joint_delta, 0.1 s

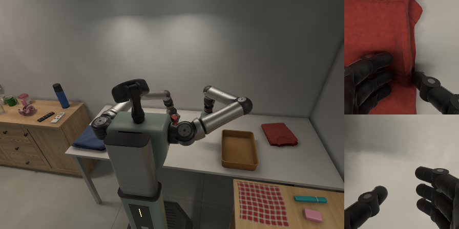R joints 121 62 -120 115 -79 15 42, 464 -335 149, -1 8 -100, -15 99 8, 35, tips 0 -27 145, 23 25 146, 0 26 146, -23 26 147. L joints 95 -7 -127 49 -49 31 -113, 666 -60 30, 5 -21 -98, -3 -98 21, 23, tips 0 21 145, 23 -19 147, 0 -19 147, -23 -19 147. Torso joints 675. Base. Camera -712 -354 1108, 79 18 -58, 18 -98 -7

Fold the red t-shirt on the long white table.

R500500500500500500500501t500500500i500500500m500500500r500500500 L500504500503501499498491t500495500i500505500m500505500r500505500 B500500500
